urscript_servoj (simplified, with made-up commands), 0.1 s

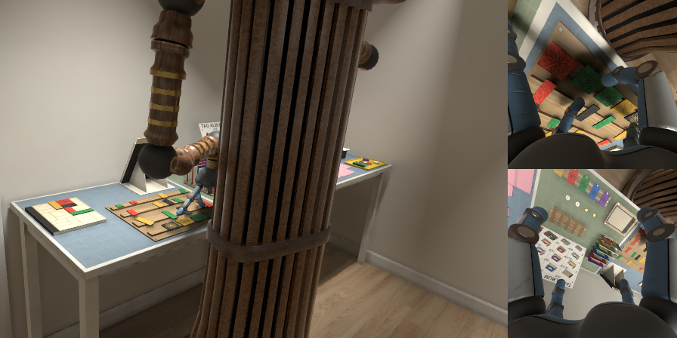R joints 78 77 -90 123 79 -97 -45, 534 -402 1246, 0 0 -100, 0 100 0, 195, tips 0 -110 179, 109 0 179, 0 109 179, -109 0 179. L joints -64 -11 11 104 1 -95 65, 319 -30 837, 0 5 -100, -98 -21 -1, 52, tips 0 36 165, 146 0 157, 0 -36 165, -143 0 160. Torso joints 610. Base. Camera -936 681 1470, 77 -56 -29, -56 -82 11
right: servoj([1.3626, 1.3487, -1.5725, 2.1545, 1.3831, -1.6912, -0.7896])
right: rq_move(0)
right: set_thumb([0.000, -0.110, 0.179])
right: set_index([0.109, 0.000, 0.179])
right: set_middle([0.000, 0.109, 0.179])
right: set_ring([-0.109, 0.000, 0.179])
left: servoj([-1.1091, -0.1994, 0.1939, 1.8151, 0.0118, -1.6574, 1.1340])
left: rq_move(187)
left: set_thumb([0.000, 0.036, 0.165])
left: set_index([0.146, 0.000, 0.157])
left: set_middle([0.000, -0.036, 0.165])
left: set_ring([-0.143, 0.000, 0.160])
set_torso([0.610])
set_base([0.000, 0.000, 0.0000])

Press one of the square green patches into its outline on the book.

right: servoj([1.3634, 1.3486, -1.5726, 2.1545, 1.3831, -1.6908, -0.7907])
left: servoj([-1.1071, -0.2008, 0.1962, 1.8168, 0.0172, -1.6558, 1.1293])
left: set_ring([-0.147, 0.000, 0.157])
set_base([0.000, 0.000, -0.0003])
